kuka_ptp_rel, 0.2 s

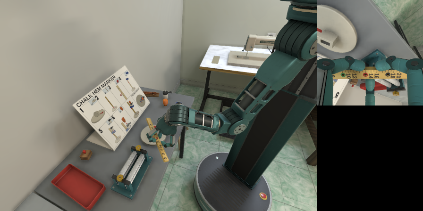R joints 22 20 101 -43 -111 -78, 472 -243 878, 34 -21 -92, 70 71 10, 26, tips 0 -20 136, 18 10 136, -21 12 136. Torso joints 665. Base. Camera 716 137 1462, -44 -64 -63, -80 60 -5

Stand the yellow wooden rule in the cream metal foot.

PTP_REL {A1 1.34, A2 0.03, A3 0.28, A4 1.70, A5 -0.85, A6 7.28}
GRIP(11.2)
